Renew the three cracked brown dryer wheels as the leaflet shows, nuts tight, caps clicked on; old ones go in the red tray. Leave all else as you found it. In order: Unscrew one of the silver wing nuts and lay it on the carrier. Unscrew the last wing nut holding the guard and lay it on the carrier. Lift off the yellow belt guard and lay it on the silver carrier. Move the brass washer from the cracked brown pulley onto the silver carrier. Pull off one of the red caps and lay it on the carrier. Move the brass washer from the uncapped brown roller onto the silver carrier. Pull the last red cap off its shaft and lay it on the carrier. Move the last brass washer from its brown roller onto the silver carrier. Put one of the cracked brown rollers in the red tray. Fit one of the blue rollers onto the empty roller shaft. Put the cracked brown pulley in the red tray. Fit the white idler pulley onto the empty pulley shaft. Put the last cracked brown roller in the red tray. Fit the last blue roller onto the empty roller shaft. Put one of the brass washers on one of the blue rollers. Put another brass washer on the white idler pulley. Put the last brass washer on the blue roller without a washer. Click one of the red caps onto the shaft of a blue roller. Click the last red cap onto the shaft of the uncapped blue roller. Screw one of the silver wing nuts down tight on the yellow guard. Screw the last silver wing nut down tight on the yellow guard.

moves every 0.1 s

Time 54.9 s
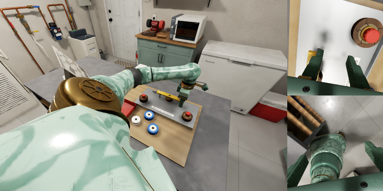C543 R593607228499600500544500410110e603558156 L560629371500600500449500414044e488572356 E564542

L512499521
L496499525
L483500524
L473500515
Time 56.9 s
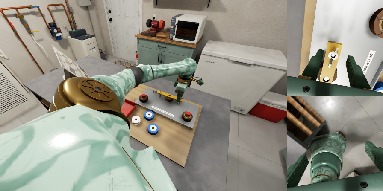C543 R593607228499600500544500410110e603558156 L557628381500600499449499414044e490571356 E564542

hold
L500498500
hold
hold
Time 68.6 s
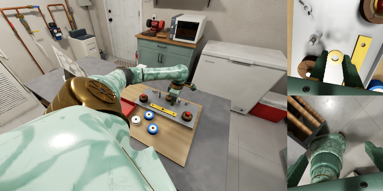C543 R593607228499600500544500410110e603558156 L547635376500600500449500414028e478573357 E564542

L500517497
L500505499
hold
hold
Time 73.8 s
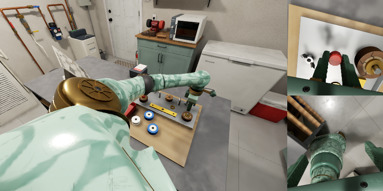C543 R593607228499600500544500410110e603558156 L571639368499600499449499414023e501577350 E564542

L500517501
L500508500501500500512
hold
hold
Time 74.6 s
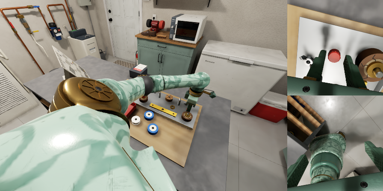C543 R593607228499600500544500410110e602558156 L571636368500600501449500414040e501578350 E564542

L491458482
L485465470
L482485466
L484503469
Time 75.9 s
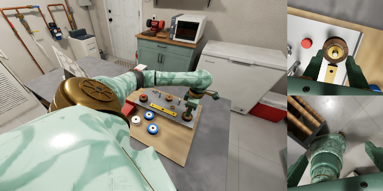C543 R593607228499600500544500410110e603558156 L563627353500600500449500414043e491574355 E564542

L500514500
L499514500
L499510500
hold
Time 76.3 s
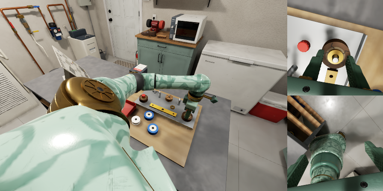C543 R593607228499600500544500410110e603558156 L563633353500600500449500414043e491577354 E564542

L500501499
hold
L500500499500501500460
L499500500500501500460
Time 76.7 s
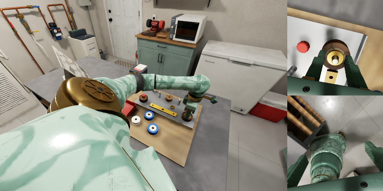C543 R593607228499600500544500410110e603558156 L563633352500600500448500414028e491577354 E564542

L499500500500500500471
hold
L500492500
L500478500
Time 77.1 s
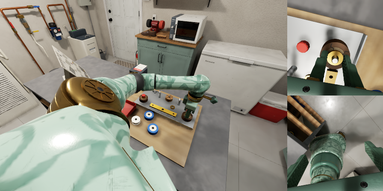C543 R593607228499600500544500410110e603558156 L563632353500600500448500414028e491576354 E564542

L509476509
L526485526
L537501535
L538516536
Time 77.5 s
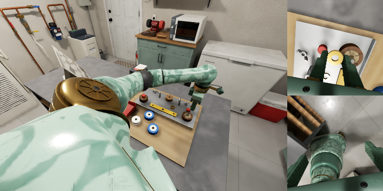C543 R593607228499600500544500410110e603558156 L573626362499600499448499414028e502573352 E564542

L529527528
L516535517
L507529508
L502515503
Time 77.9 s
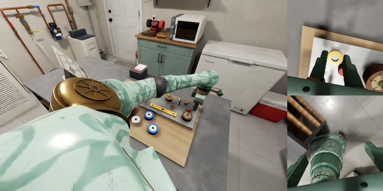C543 R593607228499600500544500410110e603558156 L581639370500600499448499414028e515576344 E564542

hold
hold
hold
L500503500
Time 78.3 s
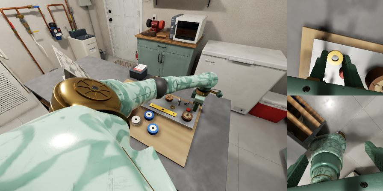C543 R593607228499600500544500410110e603558156 L581640371500600500448500414028e515576344 E564542

L500506500
L500505499
L500503499500500500512
hold
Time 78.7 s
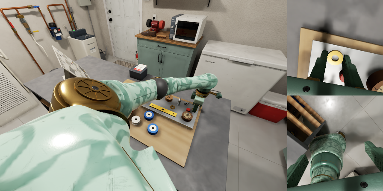C543 R593607228499600500544500410110e603558156 L582642370500600500448500414031e515577343 E564542

hold
hold
L499498500
L495485501
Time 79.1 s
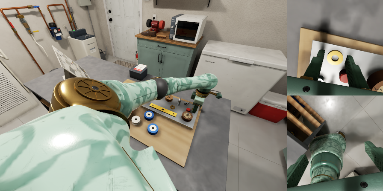C543 R593607228499600500544500410110e603558156 L581642370500600500448500414040e515577343 E564542

L489470503
L477465506
L466467508
L458475510
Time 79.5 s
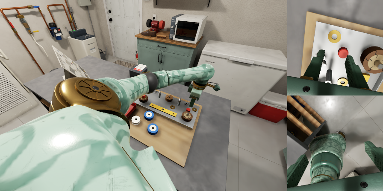C543 R593607228499600500544500410110e603558156 L573629373501600501448501414040e503574351 E564542

L454481511499500501497
L451486512499500501497
L450490512
L450493512
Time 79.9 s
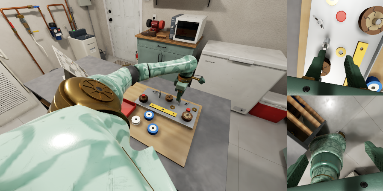C543 R593607228499600500544500410110e603558156 L555623377500600501448501414037e482569358 E564542

L450495512
L450496512
L450498512
L450499512
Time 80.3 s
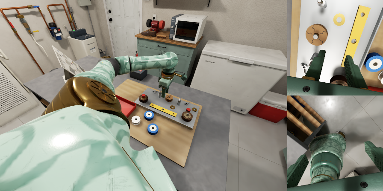C543 R593607228499600500544500410110e603558156 L531621383500600500448500414037e462561360 E564542

L450501511
L450502511
L453505511
L460510510
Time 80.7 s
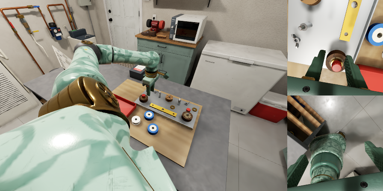C543 R593607228499600500544500410110e603558156 L509622388500600500448500414037e448545358 E564542

L470513507
L484509504
L495502501
hold
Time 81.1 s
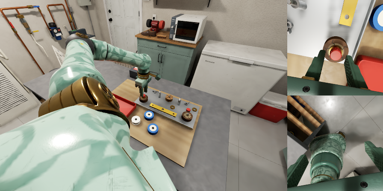C543 R593607228499600500544500410110e603558156 L501626390500600500448500414037e445540357 E564542

hold
L500506499
L499512499
L499512499
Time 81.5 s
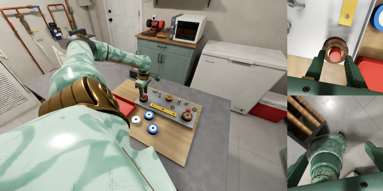C543 R593607228499600500544500410110e603558156 L501627390500600500448500414037e445541357 E564542

L500508499
hold
hold
L500500500500499500462
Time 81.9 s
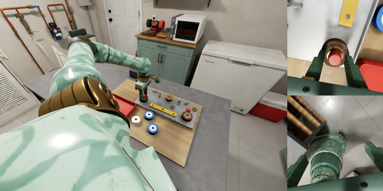C543 R593607228499600500544500410110e603558156 L501630390500600500448500414037e446543357 E564542

hold
hold
hold
L500495500
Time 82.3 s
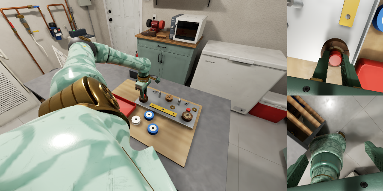C543 R593607228499600500544500410110e603558156 L501631390499600499449499414023e446543357 E564542

L500476500
L499457500
L499468499
hold
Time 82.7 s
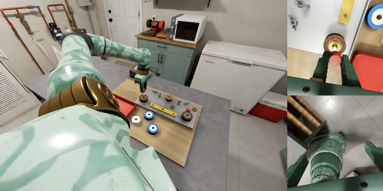C543 R593607228499600500544500410110e603558156 L501619390500600500449500414023e444536356 E564542

hold
hold
L511503514
L522510528
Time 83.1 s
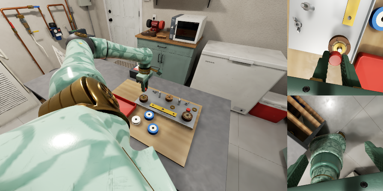C543 R593607228499600500544500410110e603558156 L503619392500600500449499414023e445540357 E564542

L524527531
L520541526501500500500
L512544516
L505539507
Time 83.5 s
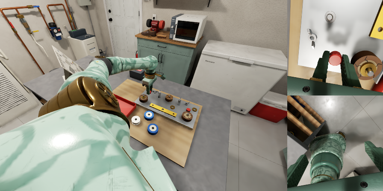C543 R593607228499600500544500410110e603558156 L511636403500600499449499414023e458561359 E564542

L501525502
L500511500501500500512
L499503500
hold
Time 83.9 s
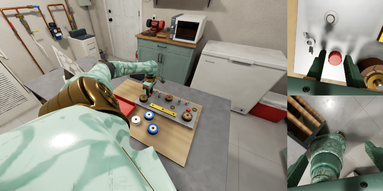C543 R593607228499600500544500410110e603558156 L512641404500600500449499414035e460565358 E564542

hold
L500497500
L499481498
L496463495500500500505
L487458484
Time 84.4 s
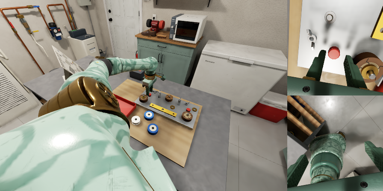C543 R593607228499600500544500410110e603558156 L511633403500600500449500414040e456560359 E564542

L479465473
L476484469
L479503472
L488507483
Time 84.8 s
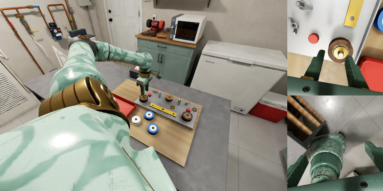C543 R593607228499600500544500410110e603558156 L502626391500600501449500414040e446541357 E564542

L496503494499500500503
hold
hold
hold
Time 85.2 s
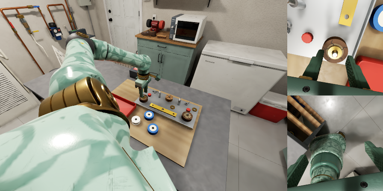C543 R593607228499600500544500410110e603558156 L501627390500600500449500414043e445540357 E564542

hold
L499507500
L499514500
L500514500
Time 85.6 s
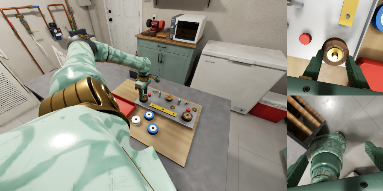C543 R593607228499600500544500410110e603558156 L501631390500600499449499414043e446542357 E564542

L500510500
hold
hold
L500500500
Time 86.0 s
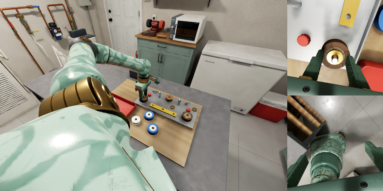C543 R593607228499600500544500410110e603558156 L501632390500600500449500414043e446543357 E564542

L500500500501500500460
L500500500500500500460
L500499499500500500460
hold
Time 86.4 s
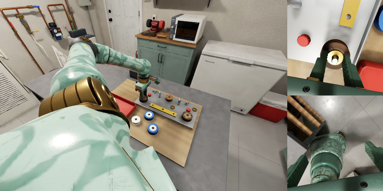C543 R593607228499600500544500410110e603558156 L501632390500600500449500414028e446543357 E564542

L500492500
L500479501
L504475513
L510485535
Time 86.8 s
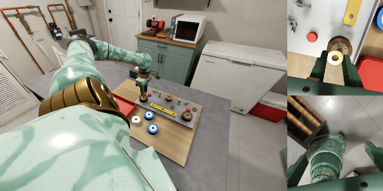C543 R593607228499600500544500410110e603558156 L503625394500600500449500414028e446541358 E564542

L514502548
L515518550e537551505
L513529539e540541502
L509534522e532533498
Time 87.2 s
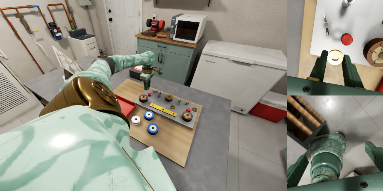C543 R593607228499600500544500410110e603558155 L508633412500600498449498414028e460561359 E564542

L503529509e518521497
L500515503
hold
hold
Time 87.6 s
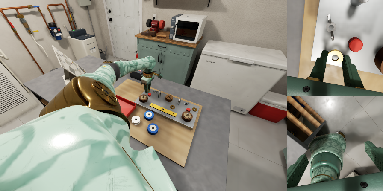C543 R593607228499600500544500410110e603558156 L508639414500600500449500414028e465567358 E564542

hold
L500503500
L500506501
L500505500
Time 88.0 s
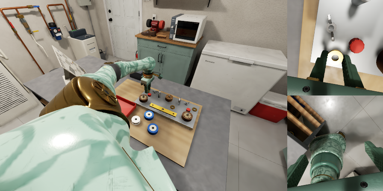C543 R593607228499600500544500410110e603558156 L508641414500600500449500414028e466568358 E564542

L500503500500501499512
hold
L499500500500500500500
hold
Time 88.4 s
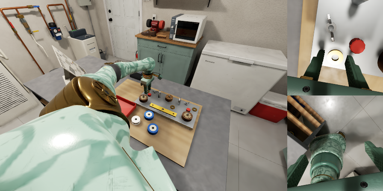C543 R593607228499600500544500410110e603558156 L508641414500600500448500414040e466568358 E564542

L500497499500500500507
L499485497
L497471493500500500509
L494466483
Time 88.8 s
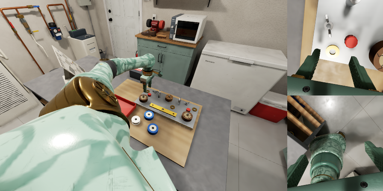C543 R593607228499600500544500410110e603558156 L508633412500600500448500414056e462564359 E564542

L491468472500500500509
L488477463
L486487457499500500506
L488497460
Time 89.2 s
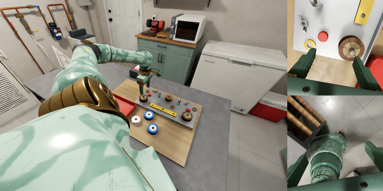C543 R593607228499600500544500410110e603558156 L503625396500600501448501414071e448546358 E564542

L490503468
L494504482
hold
hold
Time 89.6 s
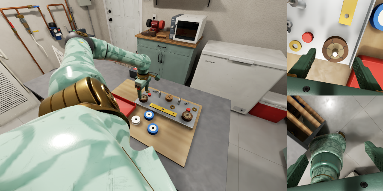C543 R593607228499600500544500410110e603558156 L501626390500600500448500414071e445539357 E564542

hold
L500517499
L500532499
L500528500
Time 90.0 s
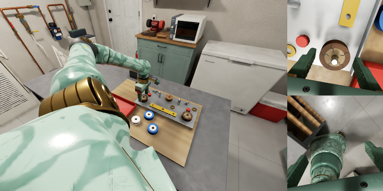C543 R593607228499600500544500410110e603558156 L501635389500600500448500414071e446544357 E564542

L500515500
L499505499
L500501499
L500500500
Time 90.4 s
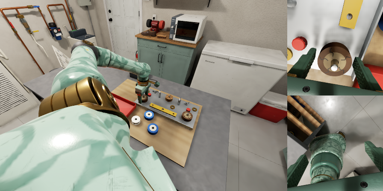C543 R593607228499600500544500410110e603558156 L501637390500600500448500414071e447546358 E564542

L500500500500500500460
L500500500500500500460
L500499500500500500460
L500499500500500500490
L500497500500500500490
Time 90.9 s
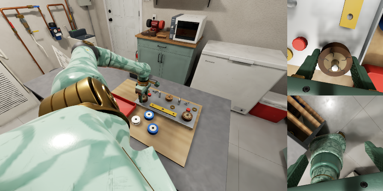C543 R593607228499600500544500410110e603558156 L501637390500600500448500414057e447547358 E564542

L499487499500500500490
L499475499
L499467500500498500500
L497466498500496500500
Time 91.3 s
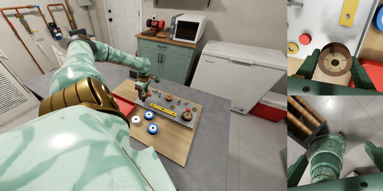C543 R593607228499600500544500410110e603558156 L501628390500600500449500414057e445540357 E564542

L486470491500491500500
L474476483499485500500e486458487
L464486477499483500500
L459495474499482500500
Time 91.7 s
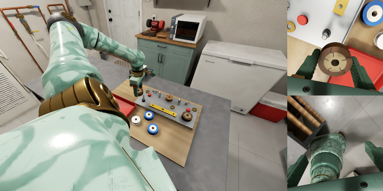C543 R593608228499600500544500410110e603558156 L491618383500600501467501406057e440523352 E564542

L457500473499482500500
L457500473499482500500
L457500473499482501500
L458502473499482501500
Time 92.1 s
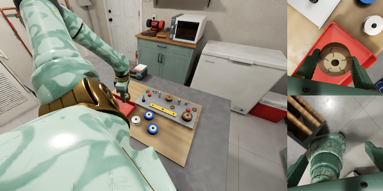C543 R593608228499600500544500410110e603558156 L472618371500600500494500400057e435509342 E564542

L464514477499482500500
L471527482500483500500
L482534489500485501500
L493532495499487500500
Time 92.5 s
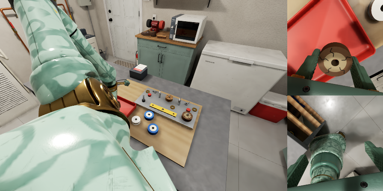C543 R593608228499600500544500410110e603558156 L460629364500600500519500402057e436509343 E564542

L498519498500493500500
hold
hold
hold
